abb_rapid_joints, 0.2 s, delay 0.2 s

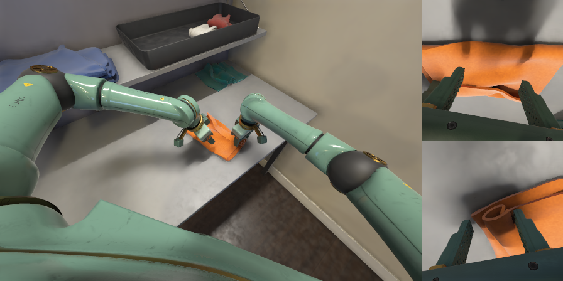R joints 68 1 -77 60 84 -95 28, 545 11 32, 11 5 -99, -84 55 -7, 56. L joints 85 44 -106 110 69 -65 62, 497 157 71, 38 -17 -91, 57 82 8, 75. Torso joints 340. Base. Head 17 54. Camera 135 22 566, 56 17 -81, 30 -96 0
T_ROB_R: MoveAbsJ [68.3,1.5,-76.7,59.5,84.3,-95.5,28.1], vmax, fine, tool0;
T_ROB_R: g_MoveTo 56.2;
T_ROB_L: MoveAbsJ [85.1,43.6,-105.7,110.1,69.4,-65.1,62.4], vmax, fine, tool0;
T_ROB_L: g_MoveTo 74.6;
Set_torso [339.9];
Set_base [0.0,0.0,0.0];
Set_head [17.2,54.3];

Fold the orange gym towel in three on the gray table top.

T_ROB_R: MoveAbsJ [68.3,1.5,-76.7,59.7,84.4,-95.5,28.3], vmax, fine, tool0;
T_ROB_L: MoveAbsJ [82.5,43.4,-105.1,111.8,62.9,-64.2,76.5], vmax, fine, tool0;
